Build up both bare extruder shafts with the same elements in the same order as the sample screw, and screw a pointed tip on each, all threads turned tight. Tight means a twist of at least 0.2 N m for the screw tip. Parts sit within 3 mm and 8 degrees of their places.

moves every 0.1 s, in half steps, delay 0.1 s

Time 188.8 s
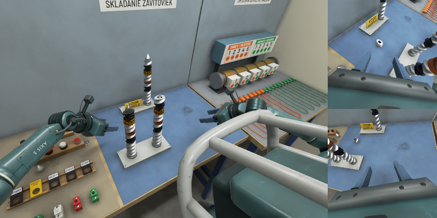C541 R557627391441564549564500577062e657609336 L460635382544564563582500443062e424594273

L538554582500514500500
L537552580500514500500
L531544565500510500500
L521532545501506502500
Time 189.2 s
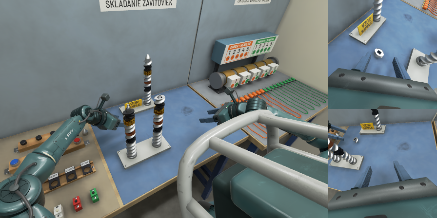C541 R557627391441564549564500577062e657609336 L467644397550564558577499436062e432602288

L508514525501504502500
hold
L498500501
hold
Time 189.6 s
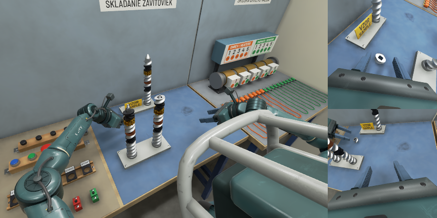C541 R557627391441564549564500577062e657609336 L469647401551565557575500434062e438607295

hold
hold
hold
L499500498
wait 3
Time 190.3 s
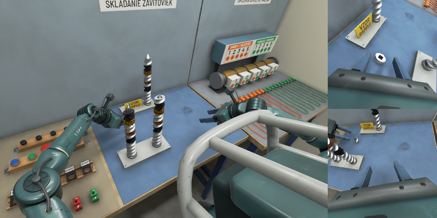C541 R557627391441564549563500577062e657609336 L468647401550565557575500434062e438607294

L506512508
L511528515
L514542518
L512544514502500499500
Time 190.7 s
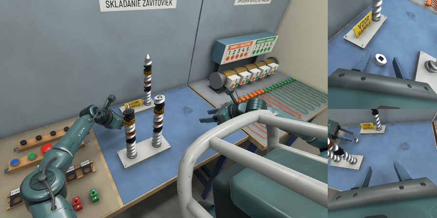C541 R557627391441564549564500577062e657609336 L470653403550565557575500434062e441610297

L508538508
L502528504
L501516502
hold
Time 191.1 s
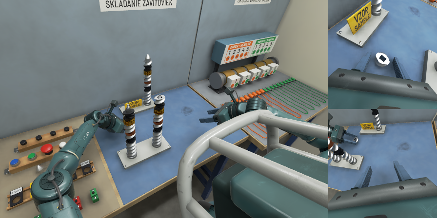C541 R557627391441564549564500577062e657609336 L471659405551564558575500434061e442614298

hold
L500502500500500500460
L500502500500500500460
L502502499498500501460
L502502499497500499460
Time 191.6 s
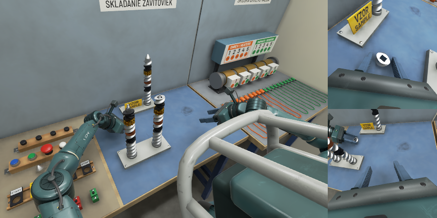C541 R557627391441564549563500577062e657609336 L471659405550564558575501434048e442614298

L504502498499500498460
hold
hold
L500502500
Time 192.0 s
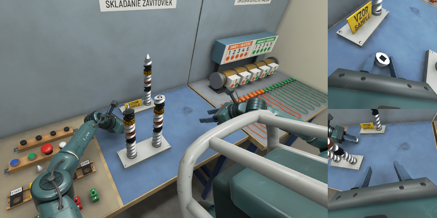C541 R557627391441564549563500577062e657609336 L471659405550564558575500434038e442614298

hold
hold
Re501500502 L498482490e491476493
L493460479498498501500e476462479
L483442453501492502500e448446448
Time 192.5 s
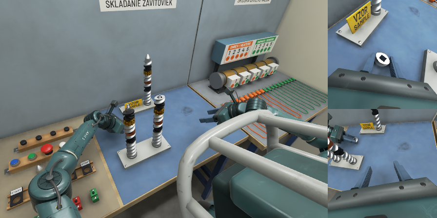C541 R557627392441564549564500577062e657609336 L471657403550564558575500434038e441612298

L479446427500488500500e434440423
L473452407500486500500e433434406
L472462401499484498500e444438402
L474468400499482498500
